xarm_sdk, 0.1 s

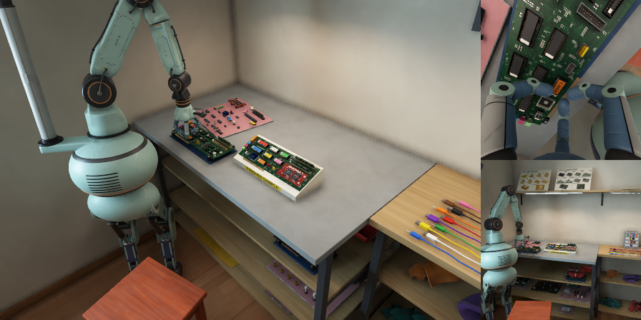R 67 -290 45, 0 0 -100, -58 81 0, 20, tips 0 -22 129, 11 12 129, -10 11 129. Base. Camera -1304 -470 805, 83 -2 -55, -7 -100 -6
arm.set_servo_cartesian([67.0, -289.5, 44.6, 179.7, 0.0, -144.4])
arm.set_gripper_position(117)
arm.move_thumb(0.0, -21.7, 128.9)
arm.move_index(11.3, 11.7, 129.4)
arm.move_middle(-10.4, 11.3, 129.1)
base.move(0.0, 0.0, 0.0)

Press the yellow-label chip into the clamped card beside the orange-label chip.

arm.set_servo_cartesian([70.1, -295.1, 68.1, 179.7, 0.0, -143.4])
arm.set_gripper_position(156)
arm.move_thumb(0.0, -21.1, 131.9)
arm.move_index(17.9, 11.7, 132.4)
arm.move_middle(-17.5, 11.8, 132.1)
base.move(0.1, 0.0, 0.0)
